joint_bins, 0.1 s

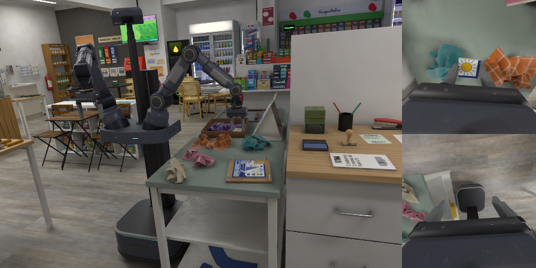R joints -47 35 -18 83 -7 74 34, 447 5 305, 0 0 -100, 0 -100 0, 110. L joints 87 21 -9 91 6 48 -99, 36 657 134, 0 0 -100, -2 -100 0, 49. Torso joints 558. Base. Camera 1561 979 576, -90 -32 -28, -32 95 -8

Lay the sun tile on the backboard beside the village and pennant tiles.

128 128 128 128 128 128 128 255 128 128 128 128 128 128 128 99 128 140 128 128
